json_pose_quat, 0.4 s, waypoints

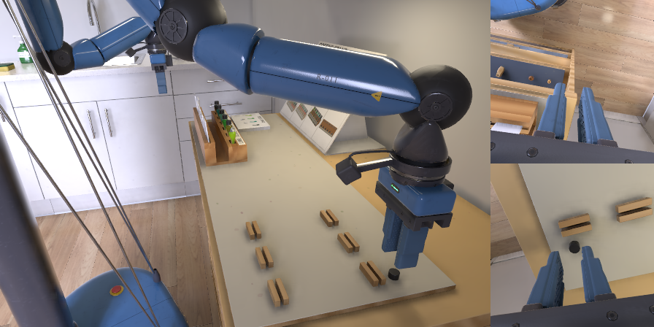R 384 -673 62, 0 0 -100, 45 89 0, 25. L 404 265 134, 0 -1 -100, 37 93 -1, 19. Base. Camera -3 -861 387, 50 75 -43, 83 -56 -3
{"right": {"position": [0.384, -0.673, 0.062], "rotation": [0.001, 0.229, 0.973, 0.001], "gripper": 0.025}, "left": {"position": [0.404, 0.265, 0.134], "rotation": [0.001, 0.187, 0.982, -0.007], "gripper": 0.019}, "base": [0.000, 0.000, 0.000]}

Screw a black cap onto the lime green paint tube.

{"right": {"position": [0.386, -0.671, 0.022], "rotation": [0.001, 0.230, 0.973, 0.001]}}
